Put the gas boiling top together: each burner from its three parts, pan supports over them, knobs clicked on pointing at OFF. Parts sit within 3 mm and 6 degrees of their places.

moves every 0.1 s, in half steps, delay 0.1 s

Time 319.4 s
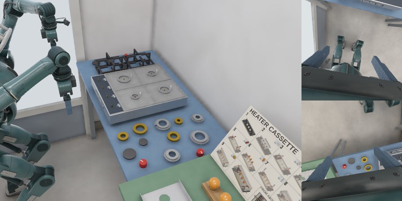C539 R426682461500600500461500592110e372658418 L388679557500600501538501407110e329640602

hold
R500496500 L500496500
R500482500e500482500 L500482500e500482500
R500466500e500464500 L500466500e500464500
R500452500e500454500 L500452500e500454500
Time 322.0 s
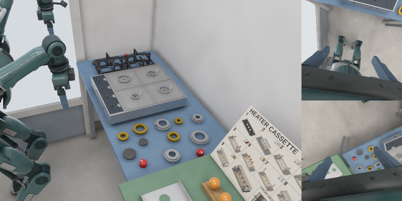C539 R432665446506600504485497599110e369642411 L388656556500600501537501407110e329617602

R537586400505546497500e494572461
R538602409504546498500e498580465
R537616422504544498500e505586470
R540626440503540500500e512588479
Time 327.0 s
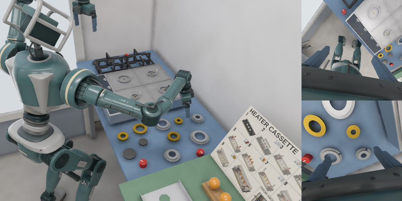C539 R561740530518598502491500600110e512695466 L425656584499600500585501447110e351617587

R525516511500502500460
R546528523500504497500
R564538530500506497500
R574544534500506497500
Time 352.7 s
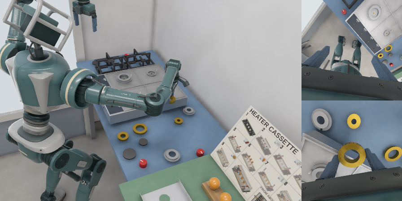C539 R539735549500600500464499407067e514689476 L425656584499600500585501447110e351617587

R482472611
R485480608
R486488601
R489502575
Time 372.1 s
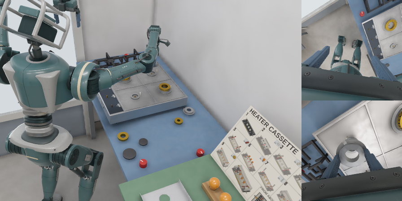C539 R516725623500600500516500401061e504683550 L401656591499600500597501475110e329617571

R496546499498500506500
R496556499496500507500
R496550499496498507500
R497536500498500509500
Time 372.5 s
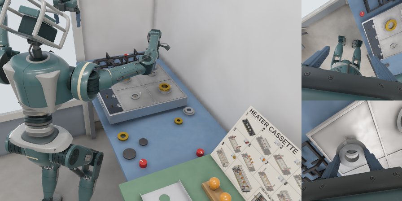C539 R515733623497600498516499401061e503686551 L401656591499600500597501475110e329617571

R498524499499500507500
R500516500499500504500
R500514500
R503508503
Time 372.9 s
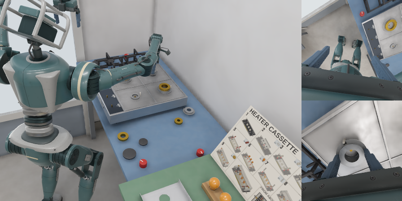C539 R515739623492600497516498401061e502689552 L401656591499600500597501475110e329617571

R509504502
R506502502502500494500
R502506501505500488500
R498508499505500488500
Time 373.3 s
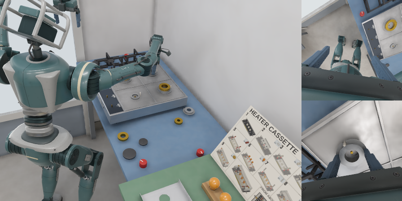C539 R516741623493600497516499401061e502689552 L401656591499600500597501475110e329617571

R496508499504500493500
R496506499
R498504499501500498500
hold
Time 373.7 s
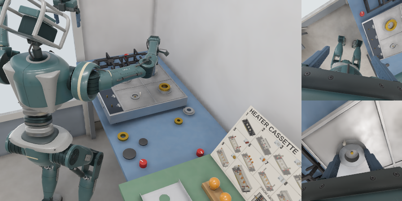C539 R515742623499600500516500401061e504690549 L401656591499600500597501475110e329617571

hold
R500502500500500500514
hold
R500500500
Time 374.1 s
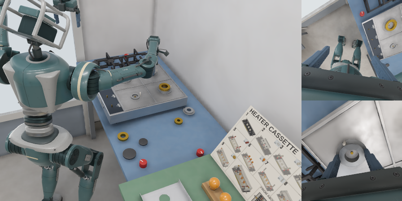C539 R515742623499600500516501401064e504690549 L401656591499600500597501475110e329617571

hold
R500496500
R500492500
R503480497500494500500
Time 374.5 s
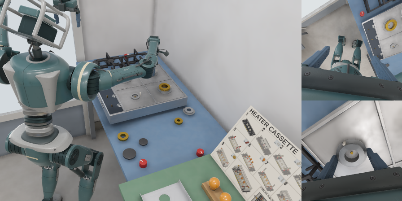C539 R515742623499600501516501401075e504690549 L401656591499600500597501475110e329617571

R506466492500486500495
R525452471500468500500
R547444448500452500500
R565450426499442502500
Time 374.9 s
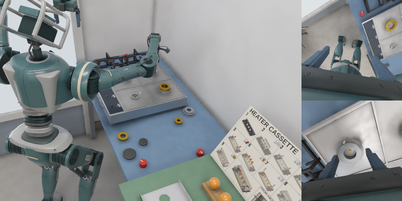C539 R517735621500600501528501404070e506687546 L401656591499600500597501475110e329617571

R570462417499436502500
R574476413500434500500
R575484411500436500500
R576492410500436500500
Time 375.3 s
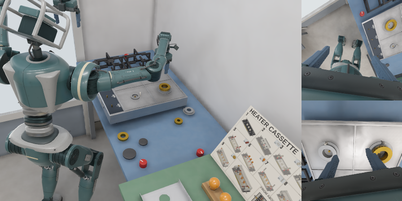C539 R532727604499600500567501426070e514684532 L401656591499600500597501475110e329617571

R576500410500436500500
R576508410498436499500
R575514411498436499500
R575522411499434502500
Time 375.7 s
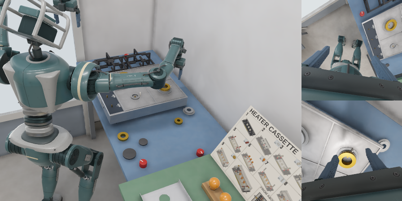C539 R548726585500600500593500463070e518684517 L401656591499600500597501475110e329617571

R574532413499434502500
R570544417500436500500
R565558424500436500500
R553572437500438500500
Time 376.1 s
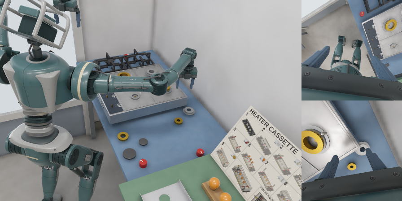C539 R563733567499600500600501510070e520685506 L401656591499600500597501475110e329617571

R539582454500442500500
R522570474500454500500
R509548489501470498500
R501522498501486498500
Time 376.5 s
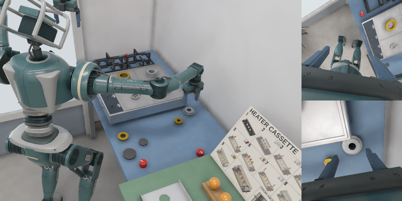C539 R572749557499600500588501548070e520688503 L401656591499600500597501475110e329617571

hold
hold
R500524503500498500500
R499546504
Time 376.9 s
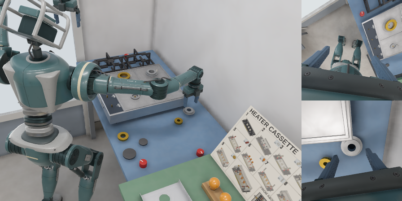C539 R572751556500600500584500554070e520688503 L401656591499600500597501475110e329617571

R497554503498498499500
R499544502
R500530500500498500500
R500518500500500500472
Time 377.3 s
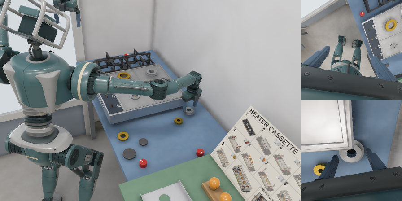C539 R572761557500600500584500555070e519691505 L401656591499600500597501475110e329617571

R500508500
R500504500500500500500
hold
hold
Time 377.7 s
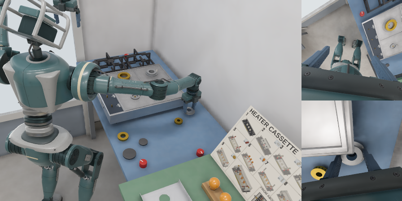C539 R572764557500600500584500555053e519692506 L401656591499600500597501475110e329617571

hold
hold
R500484500
R500462500
R499426502
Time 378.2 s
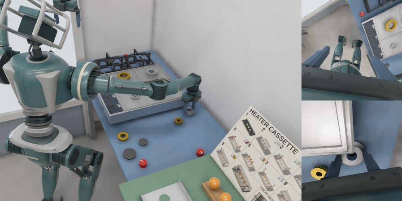C539 R572763557500600500583500555053e519692506 L401656591499600500597501475110e329617571

R499396502
R499380502
R494380500
R461398503499506502500
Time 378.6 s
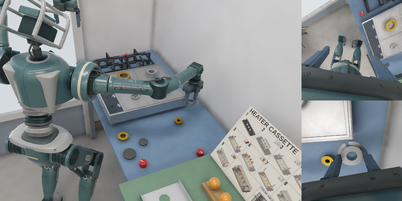C539 R572743557501600500583500555053e520687503 L401656591499600500597501475110e329617571

R426422503500514500500
R415452504500534500500
R421476504500554503500
R424492506500564503500
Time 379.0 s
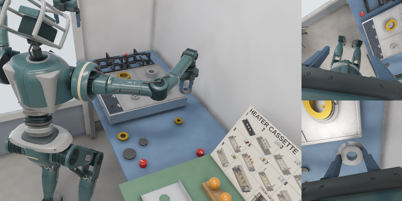C539 R560726557501600500589499545053e519683495 L401656591499600500597501475110e329617571

R424496504500566500500
R424498504500566500500
R424500504500566503500
R424502504500566503500
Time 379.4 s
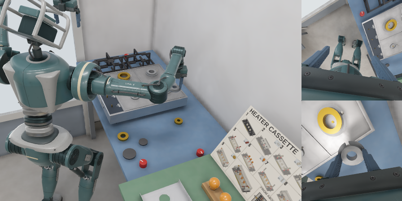C539 R544724558501600500600499499053e519683489 L401656591499600500597501475110e329617571

R424504504499564502500
R425504505500564500500
R425506505500566500500
R426506503500566503500
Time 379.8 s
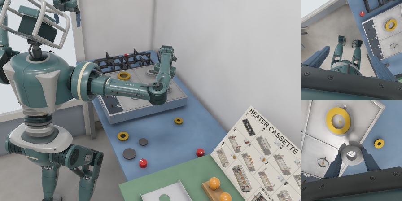C539 R528725559501600499589499454053e518682486 L401656591499600500597501475110e329617571

R426508503500566503500
R426510503500566500500
R425512502500566500500
R426514503499566502500
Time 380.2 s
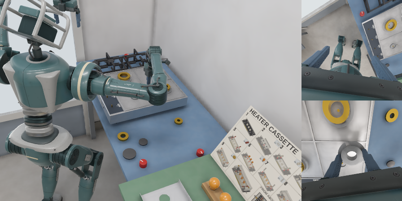C539 R513726560500600500557500418053e518682486 L401656591499600500597501475110e329617571

R428516505499566502500
R432520503500564500500
R439524501500558500500
R456524502499544502500
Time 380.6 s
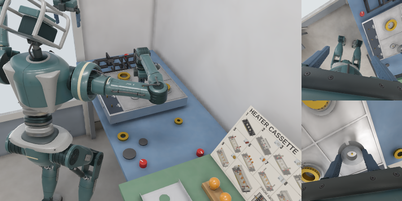C539 R498730560500600500514500401053e518683489 L401656591499600500597501475110e329617571

R477520502499530502500
R492510501502514501500
R497502500
hold
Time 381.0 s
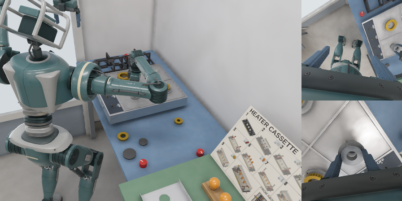C539 R491734561499600500490500400053e519684491 L401656591499600500597501475110e329617571

R500500500500500500500
hold
R500500500500494500500
R500500500500488500500
R500500500500476500500
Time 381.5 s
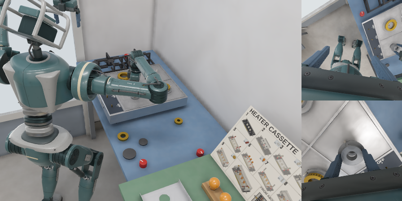C539 R491734561499600500492500400053e519684491 L401656591499600500597501475110e329617571

R500498500500466500500
R500498500500462500500
R500500500500462500500
R501500498500470500500
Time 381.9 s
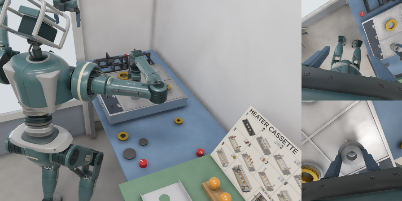C539 R491734561499600500513500401053e519684491 L401656591499600500597501475110e329617571

R501500498500482500500
R500500500500492500500
hold
hold
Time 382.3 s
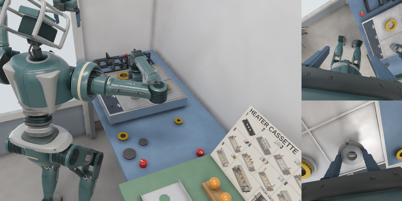C539 R491734561499600500529500404053e519684491 L401656591499600500597501475110e329617571

hold
R500510497498500506500
R500522497497498510500
R500524497495500512500
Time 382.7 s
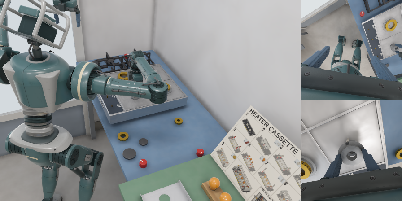C539 R491736560496600499529500404053e519684491 L401656591499600500597501475110e329617571

R498520499495500509500
R498516499
R500514500
R504508501
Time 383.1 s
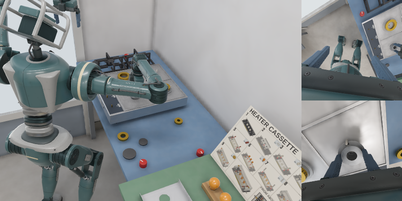C539 R491740560491600496529499404053e519684491 L401656591499600500597501475110e329617571

R507504504
R505504504504500495500
R500506503506500490500
R500508500505500488500
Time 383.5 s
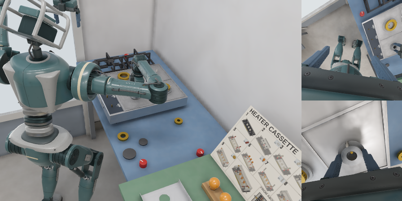C539 R492741561494600498529500404053e519684491 L401656591499600500597501475110e329617571

R497508497504500493500
hold
R498502499501500498500
hold
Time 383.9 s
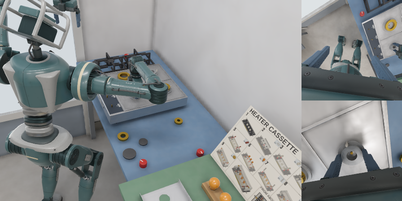C539 R491742560499600500529501404053e519684490 L401656591499600500597501475110e329617571

hold
R500502500500500500512 L504510495500496500500
R500500500 L512524489497492500464
L520544480496488502500
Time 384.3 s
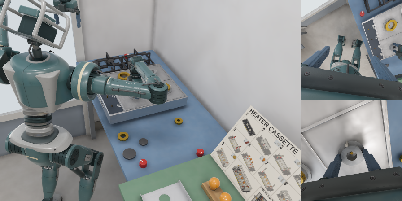C539 R491742560499600500529500404060e519684490 L401657590499600500597501477110e329617571

R500498500 L528562474494482500500
R500496500 L533572467494478500500e518500500
R500492500 L534574466494478500500e525498498
R499480502500494500500 L535576464494478500500e527500499
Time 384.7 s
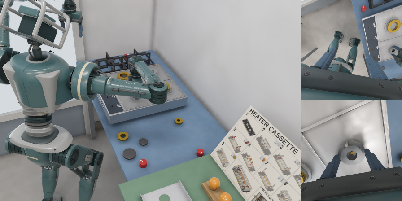C539 R491742560499600500529501404065e519684490 L407671585499600496599501490075e332618572

R496468507500486500500 L535576464493478499500e531504503
R486456532500468500500 L536576467494478498500e533506504
R474452559500452500500 L536576467494478498500e537508503
R464462580498442499500 L534576466493476499500e540508502
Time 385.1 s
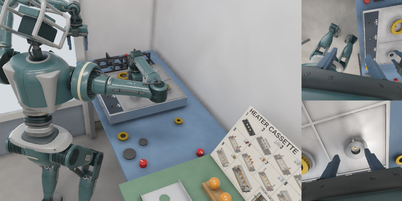C539 R489734565499600500544501410065e519685494 L414687577500600492600501506074e339618572

R458476590498438499500 L534576466493476499500e543510502
R454486595500436500500 L537576466494478498500e546512502
R454492595502438501500 L536576467494478498500e547514500
R456498596502438501500e469506605 L536574467494478498500
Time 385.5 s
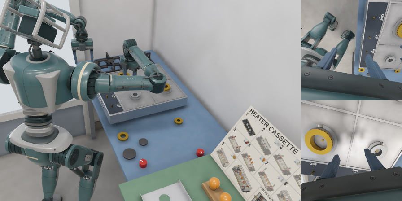C539 R481729584499600499579500439065e518690518 L422703570502599487597501523074e348620573

R456502596501438498500e463504600 L536574467495478496500
R456506596503438500500e457502594 L537576466495478496500
R456508596503438500500 L537576466494478498500
R458508593503438500500 L534572469495478496500
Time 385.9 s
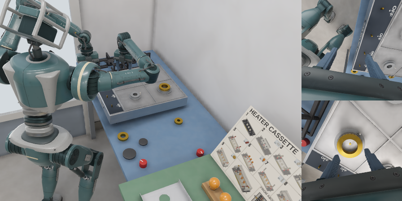C539 R471730604500600499598500480065e510691539 L429719562506599484592500538074e360624572

R461508587503444500500 L532566472495480496500e543534511
R470508566502458501500 L522552477497484497500e530534520
R482506543502472501500 L516534484497490497500e517528520
R493504520503486500500 L508514494e507514511
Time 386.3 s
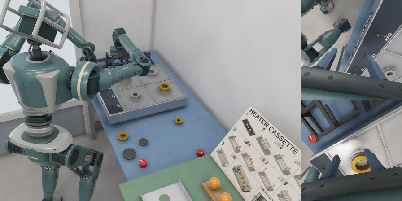C539 R464731620500600499599501517065e500691555 L435732557510598482586500550074e369631574

L504504498e500506503
hold
R500500500
B500500499
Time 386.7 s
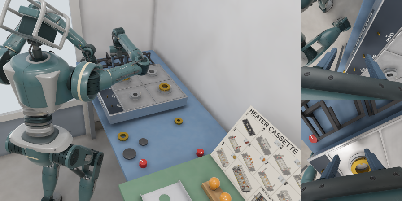C539 R463731621500600500598500520065e498691556 L436733556511598482586500551074e370633575

B500499492
B501498478
B501496462
B501495448
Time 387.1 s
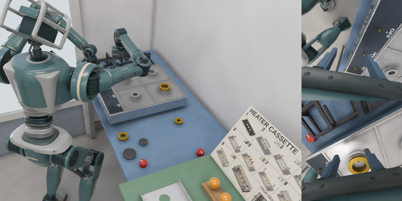C539 R468731618500600500599500516065e500691553 L438733554510598481588500547074e372633575

R501500498 B501494438
B502493431
B502493427
L500500500 B502493428
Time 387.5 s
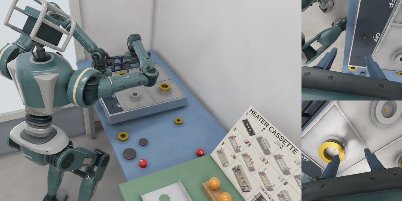C539 R491731600500600500600500498065e509691532 L449733543506598480595500530074e387633576

B501494434
B501494442
B501495454
B501497468
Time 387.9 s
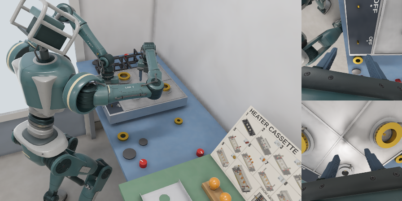C539 R509731578500600500598500479065e515691507 L458733530502598479599500512074e404633574

B500499484
B501499490
B504498483
B509496467
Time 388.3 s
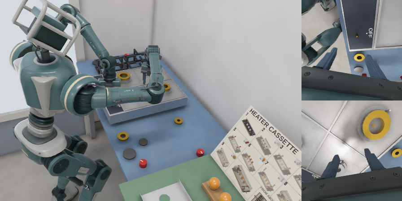C539 R513731572500600500597500474065e516691498 L460733526502598479600500506074e409633572

B513494452
B516492440
B517491432
B518491428
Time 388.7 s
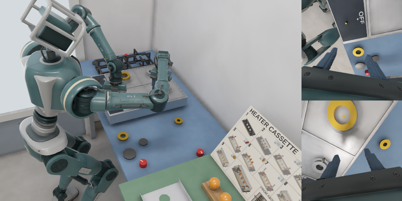C539 R528731555500600500592500460065e519691485 L468733518498598479600500492074e423633571

B517491429
B516491433
B515492441
B512494453
